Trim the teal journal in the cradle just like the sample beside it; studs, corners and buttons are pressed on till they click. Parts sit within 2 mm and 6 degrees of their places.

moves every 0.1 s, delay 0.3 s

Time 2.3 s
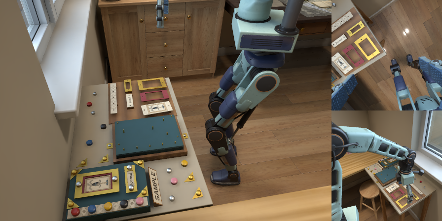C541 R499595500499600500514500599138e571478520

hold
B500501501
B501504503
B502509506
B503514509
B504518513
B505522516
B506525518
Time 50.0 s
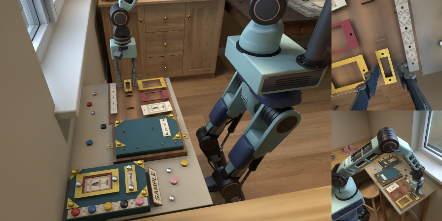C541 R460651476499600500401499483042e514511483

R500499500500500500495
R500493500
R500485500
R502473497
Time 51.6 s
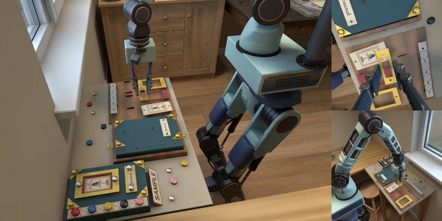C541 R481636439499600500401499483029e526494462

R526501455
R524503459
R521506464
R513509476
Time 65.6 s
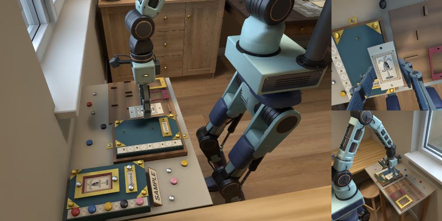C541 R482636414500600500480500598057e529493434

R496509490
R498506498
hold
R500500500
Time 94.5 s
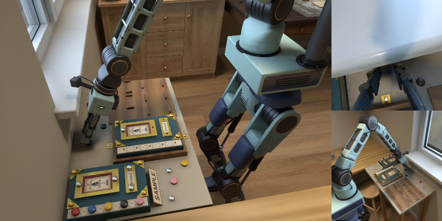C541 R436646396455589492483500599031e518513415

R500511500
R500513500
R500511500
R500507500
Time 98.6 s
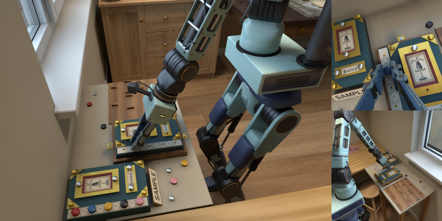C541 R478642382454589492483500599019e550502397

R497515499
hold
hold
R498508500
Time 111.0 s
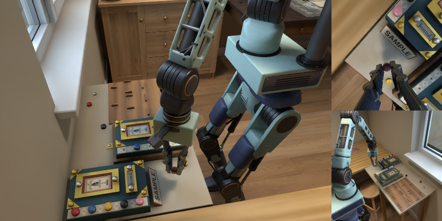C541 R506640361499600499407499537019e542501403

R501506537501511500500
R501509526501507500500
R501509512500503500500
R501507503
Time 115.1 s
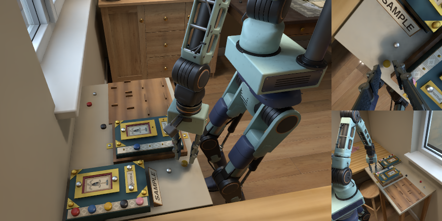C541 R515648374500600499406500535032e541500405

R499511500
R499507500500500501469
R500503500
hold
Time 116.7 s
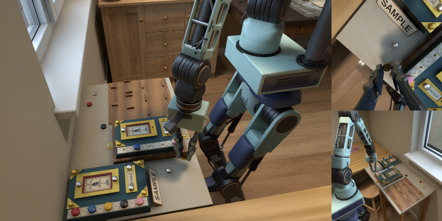C541 R514643374499600499406499535019e544497407

R459503514500525500500
R465506512500522500500
R478509508500513501500
R489511504
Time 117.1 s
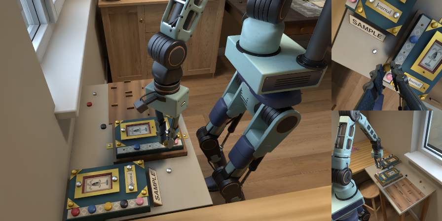C541 R498636380500600499421500562019e541496412

hold
R500502501500500500500
R500500500
hold
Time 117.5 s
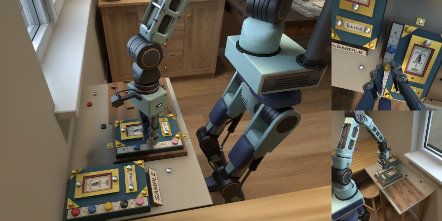C541 R488639383499600499436500577019e535500411

hold
R500502500
R500505499
R500507499
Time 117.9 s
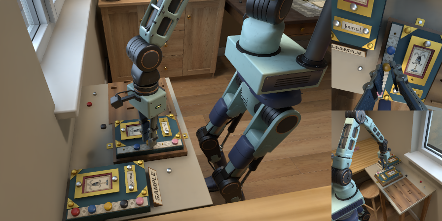C541 R488640384499600499436500577019e534500411

R500507500
R500508500
R500508500
R500513500
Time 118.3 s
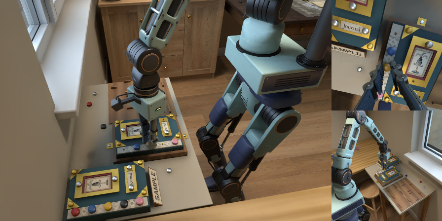C541 R488642383499600499436500577019e534501410

R500517500
R500517500
hold
hold
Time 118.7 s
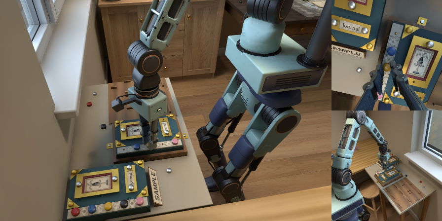C541 R488643384499600499436500577019e533502410

hold
R500505500
R500499500501500500510
R500497500501500500509
hold
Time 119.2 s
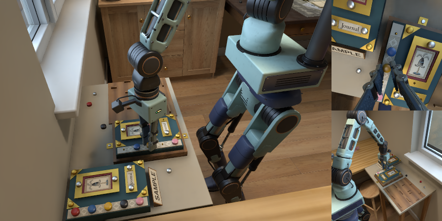C541 R488644383499600499436500577019e532503410

hold
hold
R500498500
R500496500
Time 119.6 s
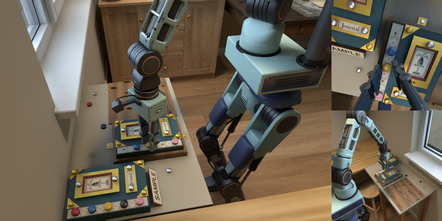C541 R488643383499600500436500577028e533502409

R500495500
R500495500500499500500
hold
hold
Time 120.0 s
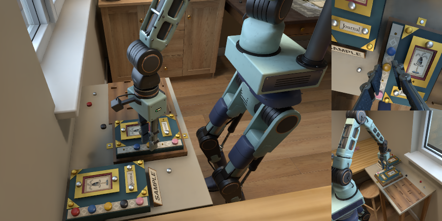C541 R487642383499600500436500577028e534502410

R500500500500500500473
hold
hold
hold
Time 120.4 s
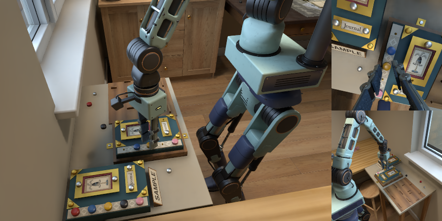C541 R488641383499600500435500576028e534501410

hold
hold
R500501500
R500505500
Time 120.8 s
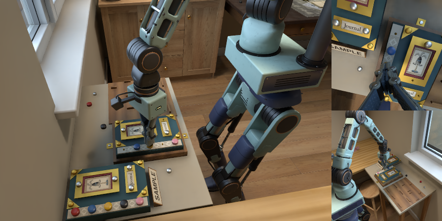C541 R488641383499600500435500576000e534501410

R500509500
R500512500
R500516500
R500517500
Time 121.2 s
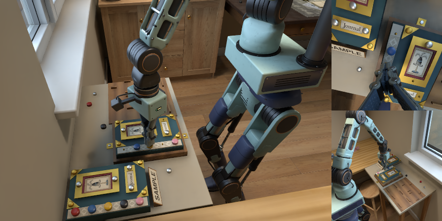C541 R488642383499600500435500576000e534501410

hold
hold
R500507500
R500498500
R501492499
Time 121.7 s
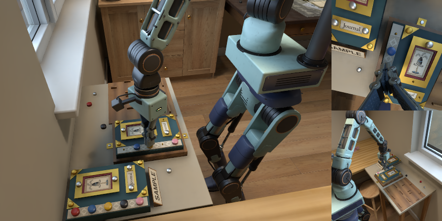C541 R488642383499600499435500576000e533502410

R504487497500500500525
R513486487
R522489477
R529497470
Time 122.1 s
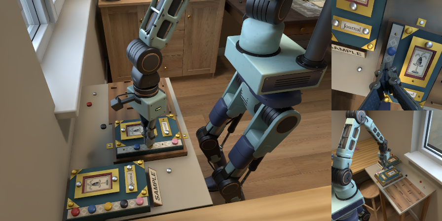C541 R488641383499600500435500576000e534501410

R530506469500501500500
R523518476
R513527486
R505526494
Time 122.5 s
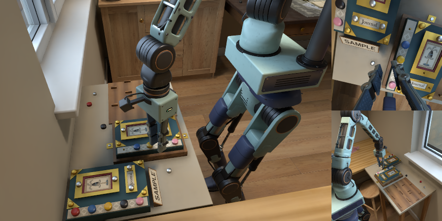C541 R496636375499600500435500576025e541498408

R502517498
R500507500
R500502501
hold
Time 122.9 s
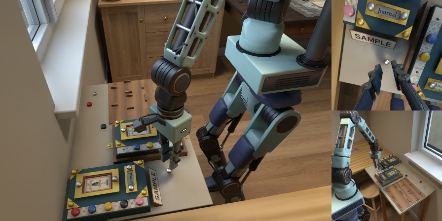C541 R503646367499600500436499577025e541504400

hold
R500503500
R499506500
R499510500
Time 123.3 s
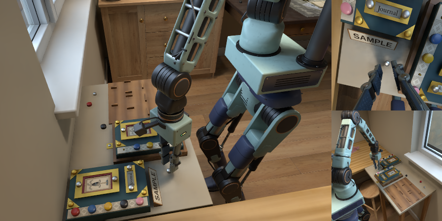C541 R503648367499600500436500577025e540505400

R499513500
R500512500
R500508500
hold
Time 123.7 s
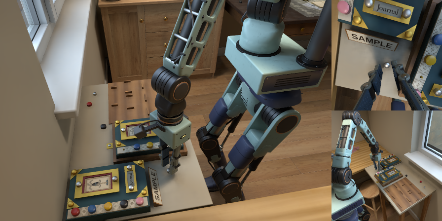C541 R503651367499600500436500577025e539506399

hold
R500500500500500500475
hold
hold
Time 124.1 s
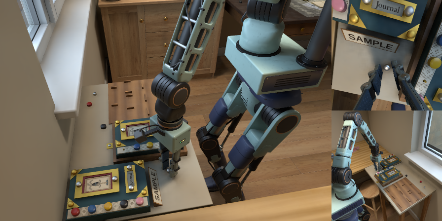C541 R502654367499600500436500577025e538509397

hold
hold
hold
R500499500
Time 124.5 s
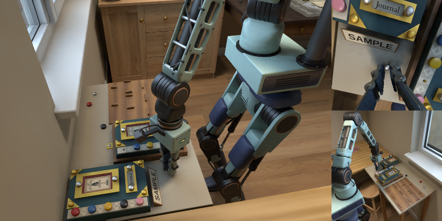C541 R502654367499600500436500577013e538509397

R500493500
R500485501
R500472502
R499463505
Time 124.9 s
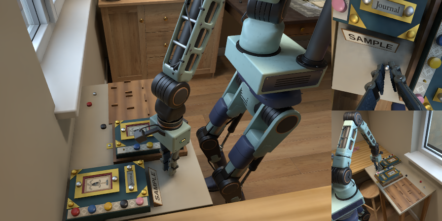C541 R503653367499600500436500577013e538509397

R497466520e512475522
R496476538e506477526
R495488549e499482528
R494496552e494487527
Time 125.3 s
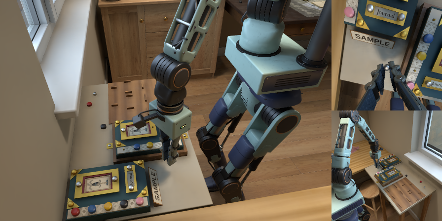C541 R502641369499600499436500577013e542502402

R494500554e492490526
R495500553e492491525
R495502550e492494523
R495504543e491497519
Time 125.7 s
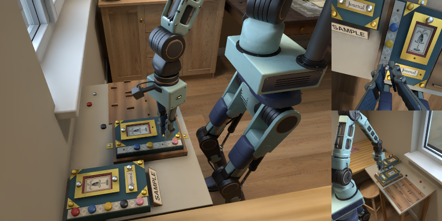C541 R500636390499600499436500577013e543493415

R497508530e491501511
R499509515
R500506505
R500502501
